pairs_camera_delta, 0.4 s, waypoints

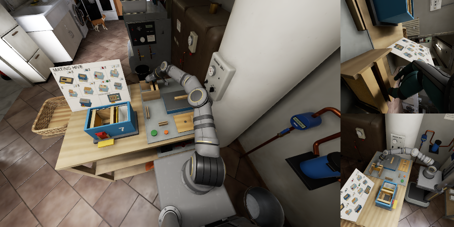R -143 -229 854, -14 2 99, -97 19 -14, 13, tips 12 21 104, 13 57 106, 5 37 62. Base. Camera 695, 0 -58 -82

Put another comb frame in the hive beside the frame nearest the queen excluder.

position x=-1 y=+12 z=+16 rotation rx=+0.0 ry=-0.3 rz=-0.3 grip=-1 thumb thumb_x=+0 thumb_y=+0 thumb_z=+0 index index_x=+0 index_y=-1 index_z=+0 middle middle_x=+0 middle_y=+0 middle_z=+0 | base forward=+0 left=+1 turn_left=+0.0
